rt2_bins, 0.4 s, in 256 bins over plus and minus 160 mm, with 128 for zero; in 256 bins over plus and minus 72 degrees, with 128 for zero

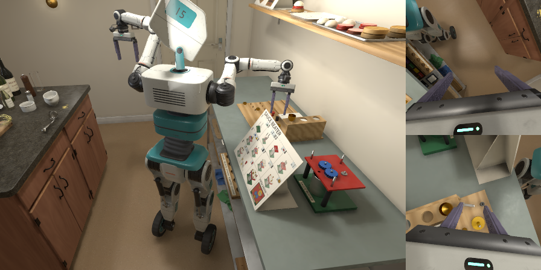R 311 -494 179, -35 -1 -94, -2 100 0, 63. L 329 501 384, 0 0 -100, 0 100 0, 128. Base. Camera -961 -508 835, 77 29 -56, 35 -94 -1

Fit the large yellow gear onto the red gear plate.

0 175 158 83 128 128 117 130 128 128 128 128 128 128 0 128 128 128
